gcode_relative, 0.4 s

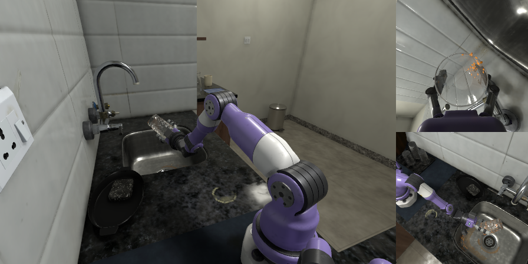R 485 -311 96, 84 -54 0, 40 62 -68, 62. Camera 39 317 442, 38 -82 -43, -91 -42 0

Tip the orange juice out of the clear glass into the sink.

G91 G1 X-1.6 Y5.5 Z2.2 A-6.1 B7.7 C0.6 S51.8
